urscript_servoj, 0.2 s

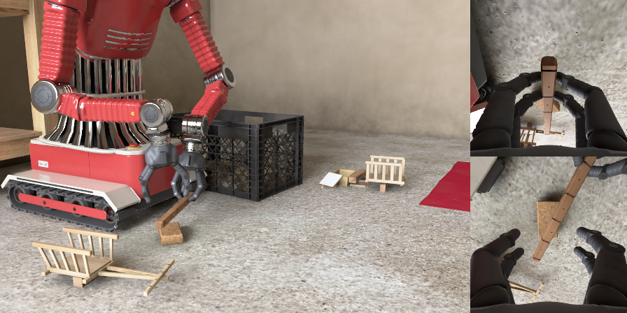R joints 20 9 -12 104 11 -87 -32, 427 -190 143, 1 10 -99, 69 72 8, 90, tips 18 -53 146, 18 53 147, -18 53 147, -18 -53 147. L joints 56 18 -85 84 -153 55 93, 385 -31 82, 3 -27 -96, 95 31 -5, 14, tips 19 15 145, 18 -16 145, -18 -16 145, -18 15 145. Torso joints 6. Camera 1240 -1190 511, -49 85 -20, 86 50 -1
servoj([0.3477, 0.1491, -0.2138, 1.8168, 0.1834, -1.5108, -0.5664]) # right
rq_move(73) # right
set_thumb([0.018, -0.053, 0.146]) # right
set_index([0.018, 0.053, 0.147]) # right
set_middle([-0.018, 0.053, 0.147]) # right
set_ring([-0.018, -0.053, 0.147]) # right
servoj([0.9700, 0.3067, -1.4817, 1.4743, -2.6707, 0.9575, 1.6285]) # left
rq_move(226) # left
set_thumb([0.019, 0.015, 0.145]) # left
set_index([0.018, -0.016, 0.145]) # left
set_middle([-0.018, -0.016, 0.145]) # left
set_ring([-0.018, 0.015, 0.145]) # left
set_torso([0.006])

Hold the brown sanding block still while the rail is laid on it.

servoj([0.3631, 0.1267, -0.2065, 1.7437, 0.1666, -1.4549, -0.5388]) # right
set_thumb([0.018, -0.052, 0.146]) # right
servoj([0.9587, 0.2951, -1.4931, 1.4461, -2.6945, 0.9315, 1.6671]) # left
rq_move(255) # left
set_thumb([0.019, -0.010, 0.131]) # left
set_index([0.018, 0.019, 0.124]) # left
set_middle([-0.018, 0.021, 0.123]) # left
set_ring([-0.018, -0.021, 0.124]) # left
